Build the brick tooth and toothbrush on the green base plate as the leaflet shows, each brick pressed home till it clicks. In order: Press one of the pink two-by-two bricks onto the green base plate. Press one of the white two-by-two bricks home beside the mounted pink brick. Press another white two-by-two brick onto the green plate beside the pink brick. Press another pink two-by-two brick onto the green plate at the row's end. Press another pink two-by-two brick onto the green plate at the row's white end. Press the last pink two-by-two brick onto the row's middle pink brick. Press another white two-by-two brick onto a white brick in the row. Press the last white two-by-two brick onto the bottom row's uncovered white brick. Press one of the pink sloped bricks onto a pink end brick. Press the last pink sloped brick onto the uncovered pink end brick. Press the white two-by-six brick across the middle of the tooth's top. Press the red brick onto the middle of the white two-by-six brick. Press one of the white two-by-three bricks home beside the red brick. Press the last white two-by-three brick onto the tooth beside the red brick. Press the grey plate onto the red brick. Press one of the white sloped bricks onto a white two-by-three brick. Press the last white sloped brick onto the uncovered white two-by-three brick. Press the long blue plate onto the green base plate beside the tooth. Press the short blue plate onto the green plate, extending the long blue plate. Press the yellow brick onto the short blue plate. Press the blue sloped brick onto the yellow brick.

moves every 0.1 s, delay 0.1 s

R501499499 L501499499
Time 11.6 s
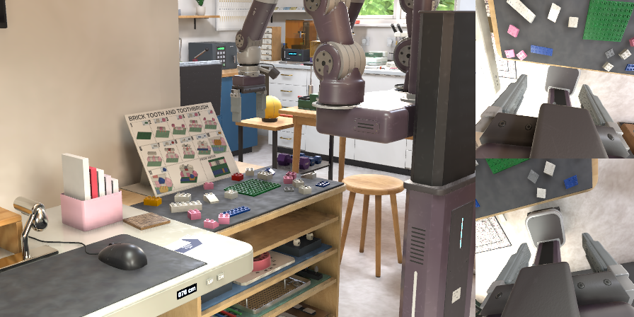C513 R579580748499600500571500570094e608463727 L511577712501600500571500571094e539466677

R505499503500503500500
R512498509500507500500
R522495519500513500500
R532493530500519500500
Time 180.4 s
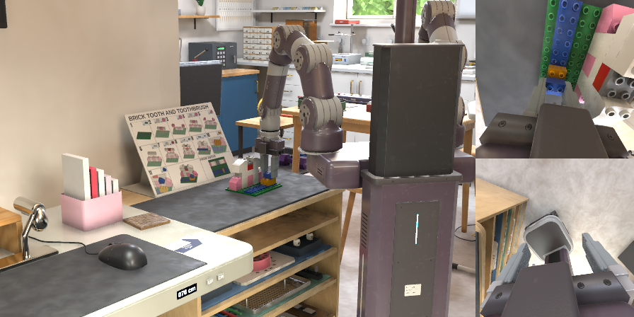C513 R657618775500600500598500482094e656501739 L530638773500600499422500562031e542519743

L501500499
hold
hold
hold
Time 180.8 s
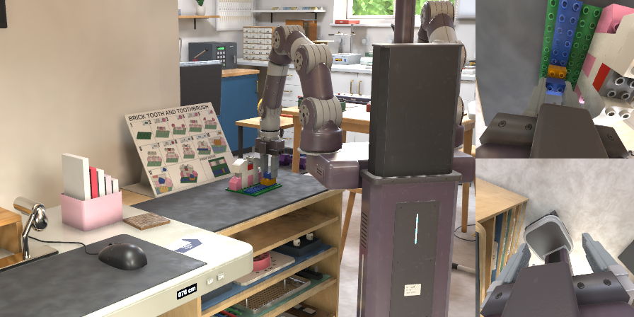C513 R656618775500600500598500482094e656501738 L530638773500600499422500562031e543519743

L501499499500500499512
hold
hold
hold
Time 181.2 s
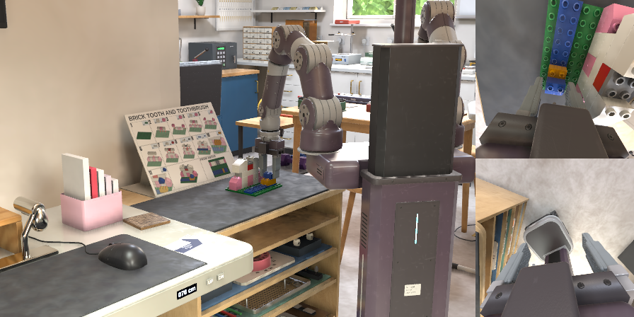C513 R656618775500600500598500482094e656501738 L530638773501600499422501562043e543519743

L500498499
L500493498
L499484497
L497471493
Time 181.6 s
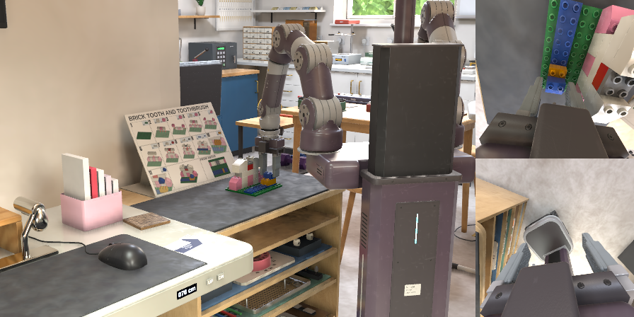C513 R656618775500600500598500482094e656501738 L530636773501600499422501562043e543518742

L494459488
L491451483
L490449480500500500540
L489449478499500501540
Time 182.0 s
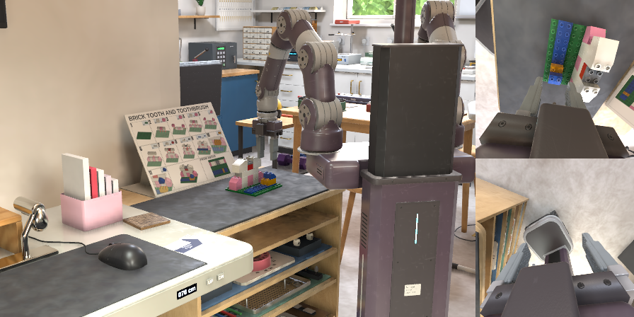C513 R656618775500600500598500482094e656501739 L527615766501600501422500562057e547504726

L489452478499500501537
L489462478
L489475478
Re500500499 L489489479e501492488
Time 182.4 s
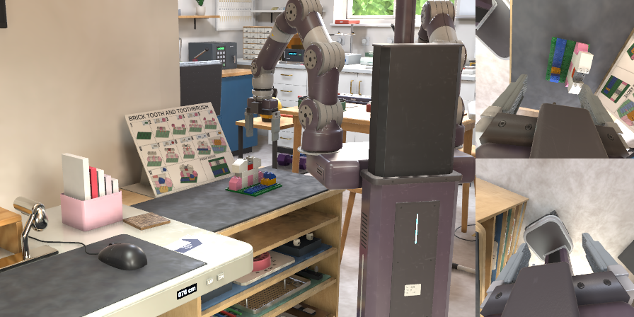C513 R656618775500600500598500482094e656501739 L523600758500600501422500562094e550498715

L490500481
L492505486
L495506491
hold
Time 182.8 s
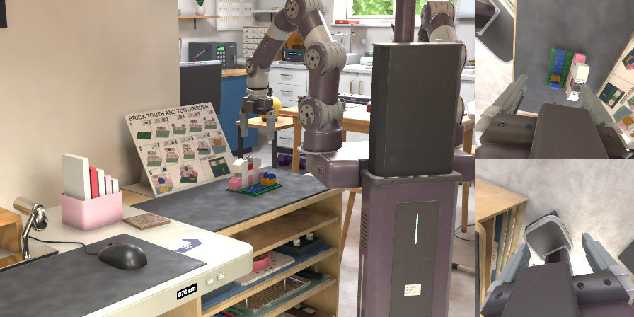C513 R656618775500600500598500482094e656501738 L519600752500600500422500562094e550496711

L500500498
hold
hold
hold
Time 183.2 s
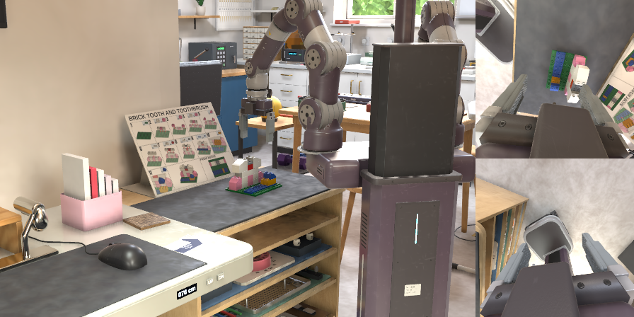C513 R656618775500600500598500482094e656501738 L518600751500600500422500562094e550496711

hold
hold
hold
hold
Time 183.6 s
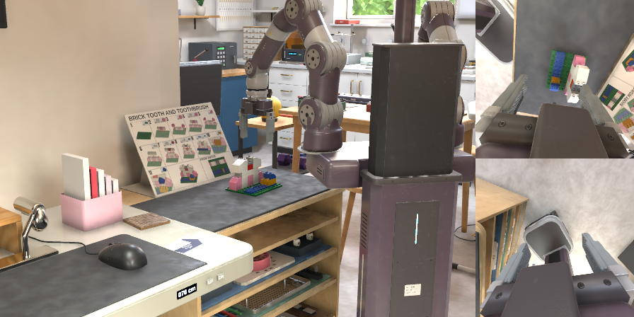C513 R656618775500600500598500482094e656501738 L518600751500600500422500562094e550496711

done
